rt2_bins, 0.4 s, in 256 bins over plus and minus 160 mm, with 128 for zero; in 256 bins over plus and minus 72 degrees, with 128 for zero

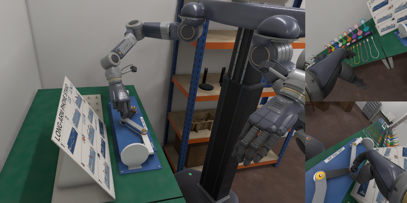R 446 -154 99, 0 0 -100, 2 100 0, 32, tips 15 23 124, 23 70 126, 6 70 126, -10 42 57, -22 41 52. L 337 397 280, 0 0 -100, -100 0 0, 96, tips 15 12 123, 21 -106 124, 4 -106 125, -13 -107 122, -28 -104 102. Base. Camera 781 629 613, -47 -75 -47, -87 50 6

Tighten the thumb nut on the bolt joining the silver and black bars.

0 128 128 128 128 128 212 163 128 128 128 128 128 128 128 127 128 128 126 132 129 127 131 128 128 128 128 128 128 0 128 128 128 128 128 128 128 128 128 128 128 128 128 128 128 128 128 128
